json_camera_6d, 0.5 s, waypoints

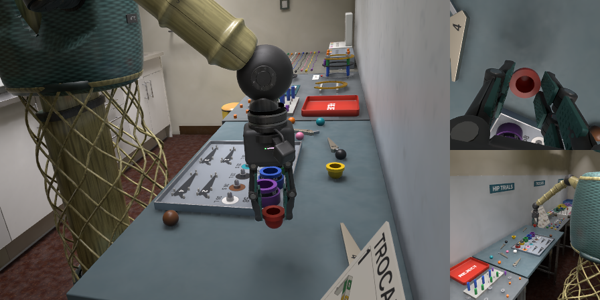R 85 96 654, 10 93 35, -99 7 11, 38. Base. Camera 431, -9 -93 -35
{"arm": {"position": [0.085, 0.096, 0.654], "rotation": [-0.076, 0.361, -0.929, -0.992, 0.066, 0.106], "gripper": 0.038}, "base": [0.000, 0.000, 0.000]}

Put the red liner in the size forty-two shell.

{"arm": {"position": [0.120, 0.015, 0.835], "rotation": [-0.075, 0.360, -0.930, -0.993, 0.062, 0.104], "gripper": 0.000}, "base": [0.000, 0.000, 0.000]}
